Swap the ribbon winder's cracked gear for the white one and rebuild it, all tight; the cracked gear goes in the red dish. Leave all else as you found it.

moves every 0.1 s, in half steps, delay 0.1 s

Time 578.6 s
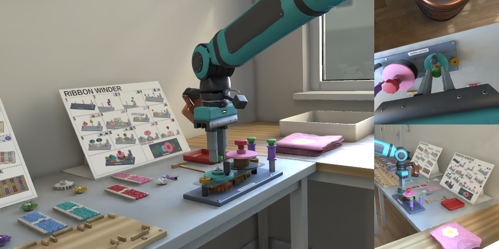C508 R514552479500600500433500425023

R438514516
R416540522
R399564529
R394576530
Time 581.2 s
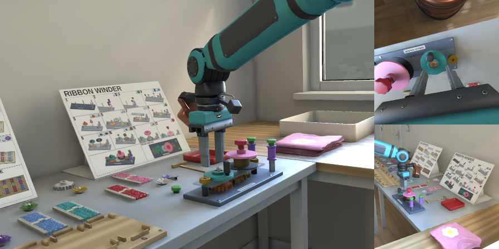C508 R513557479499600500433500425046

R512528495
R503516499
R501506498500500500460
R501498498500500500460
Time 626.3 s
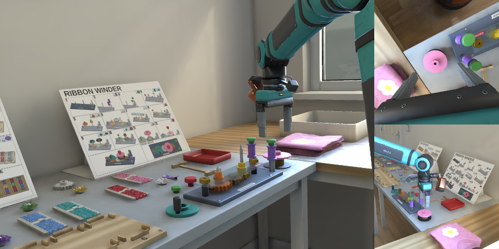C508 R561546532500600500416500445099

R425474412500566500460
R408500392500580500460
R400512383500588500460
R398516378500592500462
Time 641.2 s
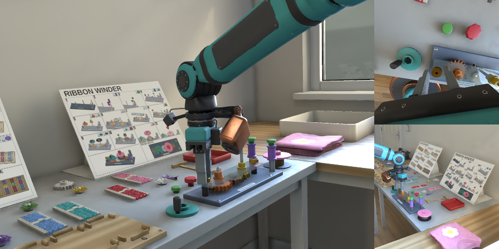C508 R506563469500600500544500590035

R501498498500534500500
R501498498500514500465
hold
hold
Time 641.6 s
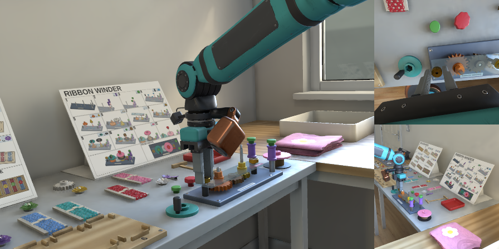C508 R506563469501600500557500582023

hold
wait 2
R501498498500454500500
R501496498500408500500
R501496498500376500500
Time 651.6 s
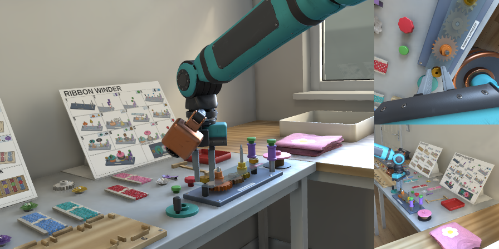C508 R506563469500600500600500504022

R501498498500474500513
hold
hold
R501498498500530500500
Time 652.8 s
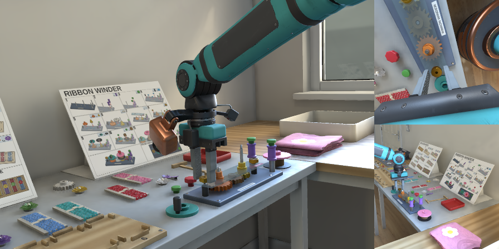C508 R506562469500600500558500419035

R500498500500632500500
R501498498500632500500
R501498498502630501500
R501498498502630501500
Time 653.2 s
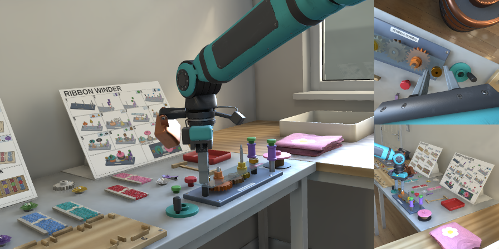C508 R506563469500600500470500405035

R501498498500630500500
R501498498500632500500
R501498498500632500500
R501498498501632498500
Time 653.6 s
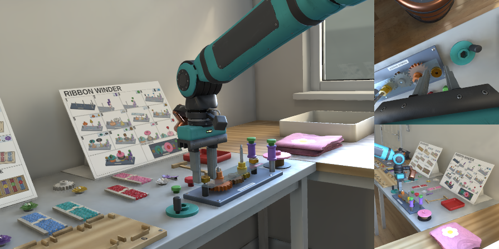C508 R506563469500600500410500456035

R501498498500632500500
R500498500500632500500
R500498500500630500500
R501496498501630498500
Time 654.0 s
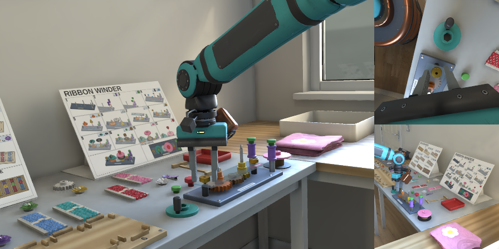C508 R506563469500600500406500535035

R501498498501632498500
R501498498500632500500
R503498499500632500500
R503498499500630500500
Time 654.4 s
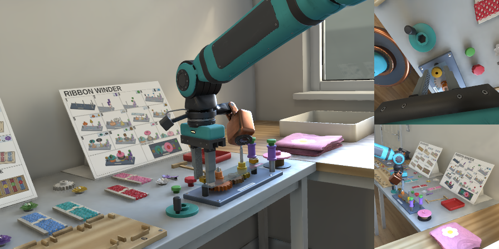C508 R506563469500600500461500592035

R501498498500630500500
R501498498500622500500
R500498500500598500500
R500498500500568500500
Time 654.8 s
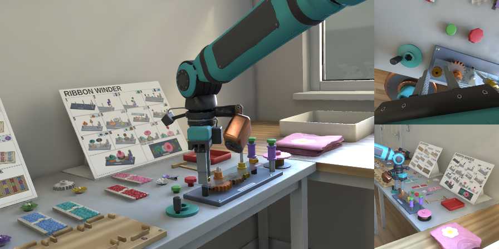C508 R506563469500600500537500593035

hold
R501498498500514500465
hold
hold
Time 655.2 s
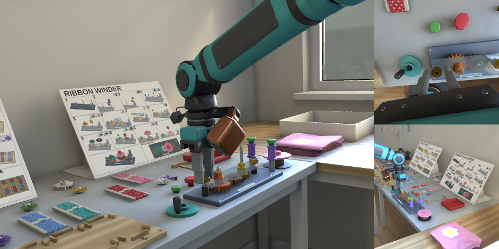C508 R506563469500600500557500582023

hold
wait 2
R501496498500454500500
R501496498500408500500
R501496498500376500500
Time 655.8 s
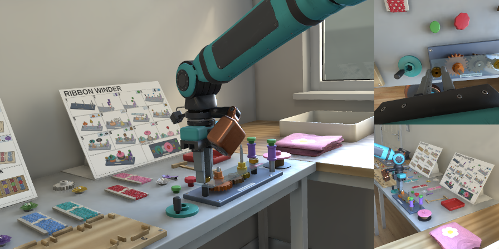C508 R506563469500600500552500585022

R501496498500370500500
R501496498500368500500
R501496498500368500500
R501496498500368500500
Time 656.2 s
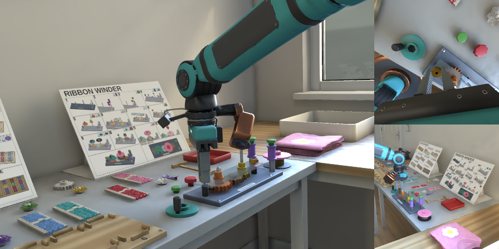C508 R506563469500600500467500594022

R501496498500368500500
R501496498500368500500
R501496498500368500500
R501496498500368500500
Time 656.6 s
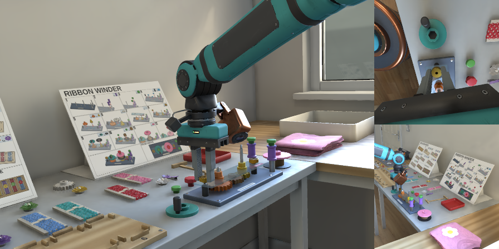C508 R506563469500600500408500540022

R501496498500368500500
R501496498500368500500
R501496498500368500500
R501496498500368500500
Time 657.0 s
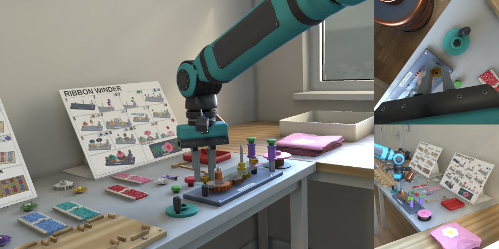C508 R506562469500600500405500470022

R501496498500368500500
R501496498500368500500
R501496498500368500500
R501496498500368500500
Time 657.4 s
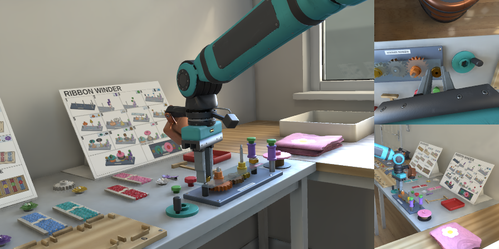C508 R506562469500600500456500410022

R501496498500368500500
R501496498500368500500
R501496498500368500500
R501494498500370500500
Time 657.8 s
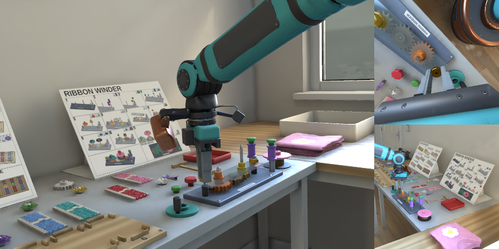C508 R506562469500600500545500411022

R501492498500370500500
R501494498500370500500
R501496498500396500500
R501496498500430500500
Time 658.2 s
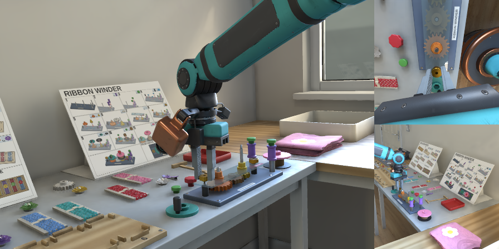C508 R506562469500600500596500471022

R501496498501464498500
hold
R501498498
hold
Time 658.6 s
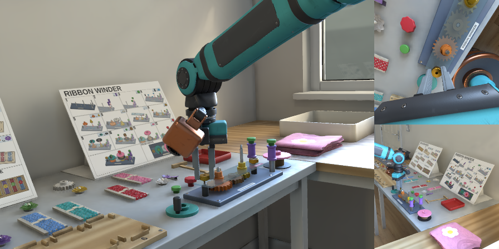C508 R506561469500600500600500493022

hold
R499486497499506502500
R496474499499516502500
R487468500500544500500
R477472501500572500500
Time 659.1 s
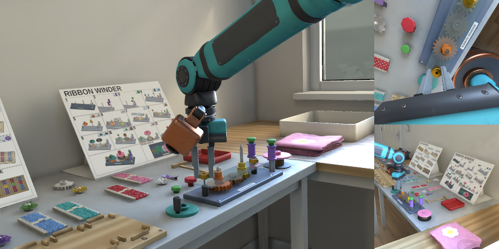C508 R505559469500600500599500487022

R468484502500594500500
R466498502500602500500
R468508501500604500500
R466512500500604500500
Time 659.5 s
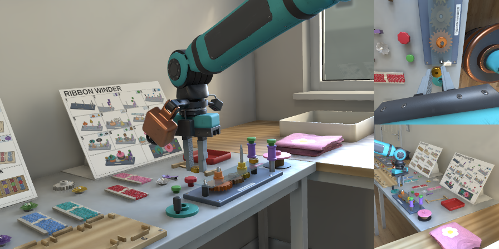C508 R500557470501600500577499436022

R466512500502604501500
R466514502502606501500
R468514502502606501500
R468516502501606503500
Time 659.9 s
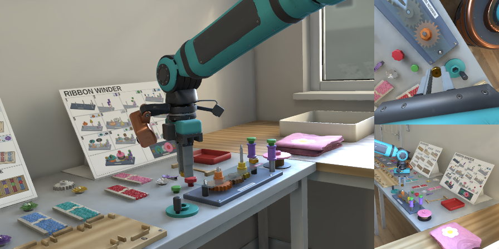C508 R494560470501600500522500403022

R468514501501604503500
R468516501500604500500
R466520500500604500500
R466528502500602500500
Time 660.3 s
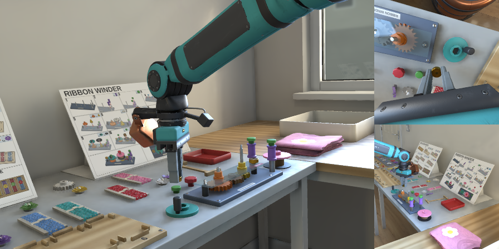C508 R488563471500600500459500409022

R472538502502588501500
R479546500502568501500
R488544498500540500500
R494532498500518500500
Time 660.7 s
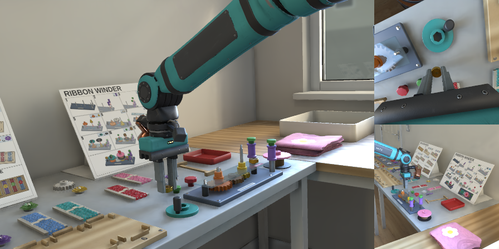C508 R483569471500600500422500438022

R500516500
R501506498500502500513
hold
R501498498
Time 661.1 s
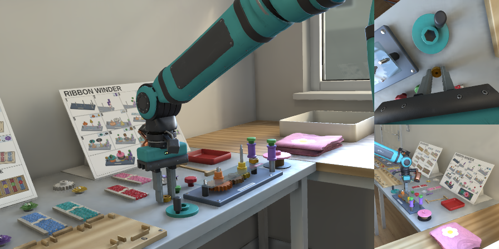C508 R482574471500600500417500445035

hold
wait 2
R503484499
R502468501
R509438505500510500500
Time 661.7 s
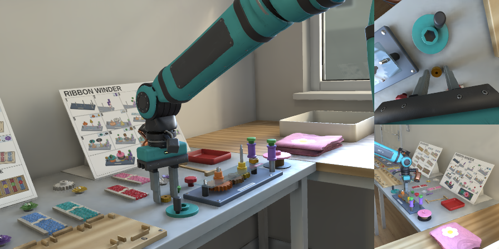C508 R483573471500600500416500445035

R519416512500524500500
R544410526500552500500
R565420539502578501500
R583444551500596500500
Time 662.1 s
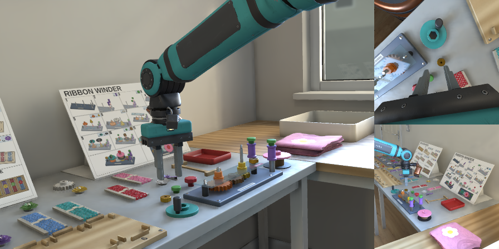C508 R489558475500600500405500469035

R588460555500604500500
R590472555500608500500
R589474557501610498500
R591474558501608498500
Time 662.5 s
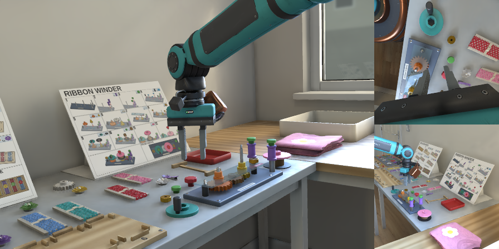C508 R504551485499600500406499534035

R591474558501608498500
R591476556501608498500
R590474555501608498500
R590474555501608498500
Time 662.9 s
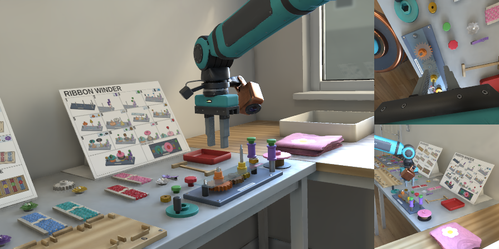C508 R520547495499600500447500585035

R589476557501608498500
R588488555501606498500
R583506551500598500500
R563538539500576500500
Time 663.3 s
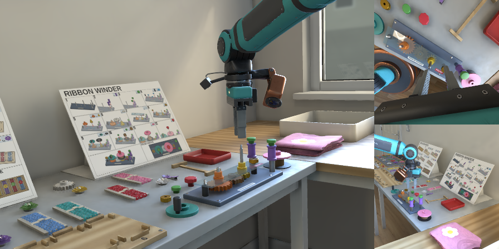C508 R534544504500600500502500600035

R542568526500552500500
R522582511501526498500
R510580503
R503558499
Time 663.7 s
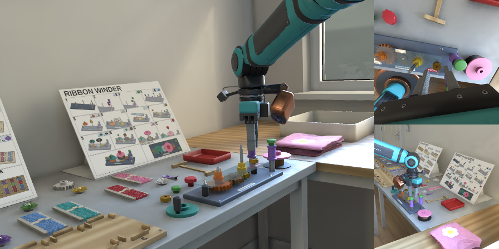C508 R541558509500600500533500594035

R499538497
R499518496
R501506496500500500465
R501498498
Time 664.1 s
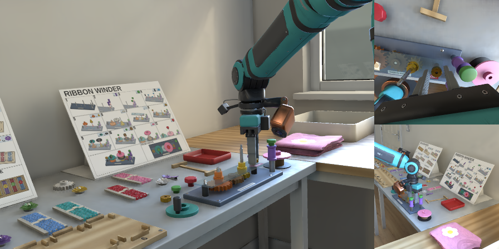C508 R541563509500600500533500595035

hold
hold
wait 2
R501496498500454500500
R501496498500408500500
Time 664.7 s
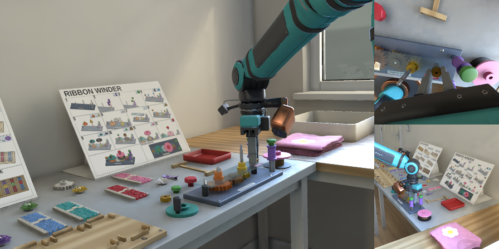C508 R541563509500600500527500596022

R501496498500374500500
R499496497500368500500
R499496497500366500500
R499496497500366500500
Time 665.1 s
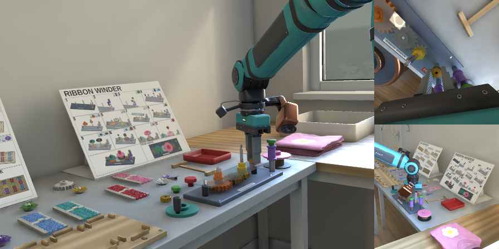C508 R541563509500600500450500587022

R501496498500366500500
R501496498500366500500
R501496498500366500500
R501496498500366500500
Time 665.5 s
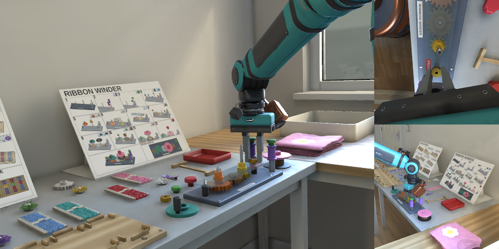C508 R541563509500600500402500522022

R501496498500366500500
R501496498500364500500
R501496498500364500500
R501496498500366500500
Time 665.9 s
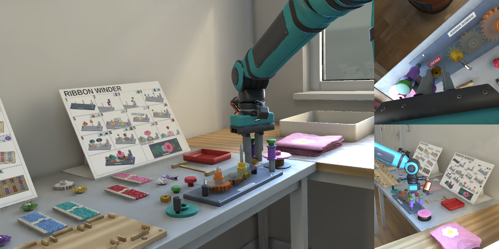C508 R541563509500600500418500442022

R501496498500366500500
R501496498500366500500
R501496498500366500500
R501496498500366500500
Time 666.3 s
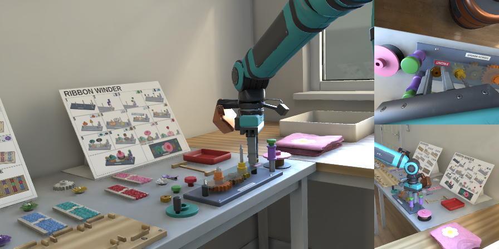C508 R541563509500600500487500401022

R501496498500366500500
R501496498500366500500
R501496498500366500500
R501496498500366500500
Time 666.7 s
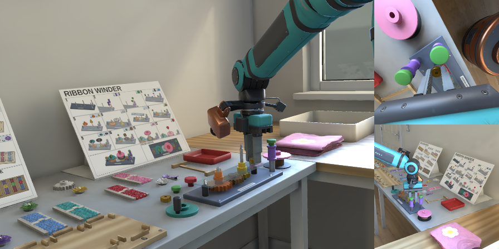C508 R541563509500600500556500417022

R501496498500370500500
R501496498500398500500
R500496500500432500500
R500496500500466500500
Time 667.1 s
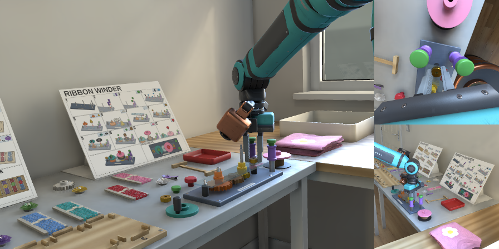C508 R541563509500600500597500476022

R500496500500486500513
hold
hold
hold
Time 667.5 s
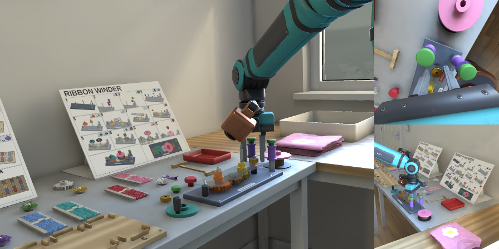C508 R541563509500600500599500486035

R501498496501506498500
R501498496501542498500
R501498498500584500500
R501496498500618500500
R501496498500628500500
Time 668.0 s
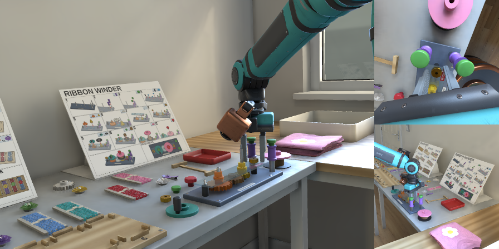C508 R541563509500600500590500456035

R499496497502632501500
R499498497502632501500
R499498496502632501500
R501498498500632500500
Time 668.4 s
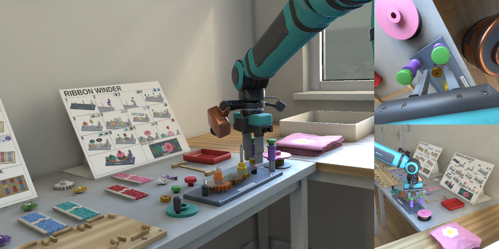C508 R541563509500600500530500404035

R501498498500632500500
R501498498500630500500
R499496497502630501500
R499496496502630501500
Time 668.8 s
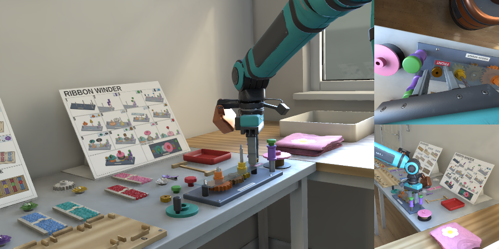C508 R541563509500600499460499408035

R499496497500632500500
R501498498500632500500
R501498498501632498500
R501498498501632498500
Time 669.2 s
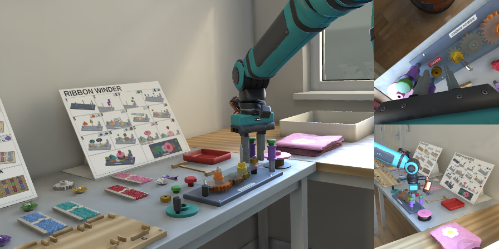C508 R541563509499600500403499476035

R499496497501632498500
R501496498500630500500
R501498498500630500500
R501498498500632500500
